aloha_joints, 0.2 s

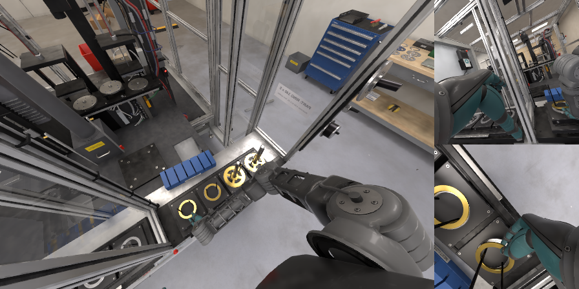R joints 31 21 -94 90 9 -67 -94, 369 -22 102, 85 7 -53, -53 -4 -85, 2, tips 16 39 124, 22 57 126, 5 56 126, -13 50 122. L joints 12 58 -115 126 -83 -100 131, 174 183 279, 65 -17 -74, -76 -20 -62, 96, tips 15 12 123, 21 -106 124, 4 -106 125, -13 -107 122. Torso joints 638. Base. Camera 210 -48 986, 38 -37 -85, -70 -72 0
[0.206, 1.007, -2.015, 2.193, -1.442, -1.752, 2.278, 1.00, 0.015, 0.012, 0.123, 0.021, -0.106, 0.124, 0.004, -0.106, 0.125, -0.013, -0.107, 0.122, 0.543, 0.358, -1.643, 1.565, 0.160, -1.164, -1.635, 0.02, 0.016, 0.039, 0.124, 0.022, 0.057, 0.126, 0.005, 0.056, 0.126, -0.013, 0.050, 0.122, 0.638, 0.000, 0.000, 0.000]

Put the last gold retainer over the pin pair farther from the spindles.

[0.206, 1.007, -2.015, 2.193, -1.442, -1.752, 2.278, 1.00, 0.015, 0.012, 0.123, 0.021, -0.106, 0.124, 0.004, -0.106, 0.125, -0.013, -0.107, 0.122, 0.539, 0.362, -1.646, 1.577, 0.155, -1.172, -1.630, 0.16, 0.015, 0.030, 0.124, 0.022, 0.066, 0.126, 0.005, 0.064, 0.125, -0.013, 0.062, 0.122, 0.638, 0.000, 0.000, 0.000]
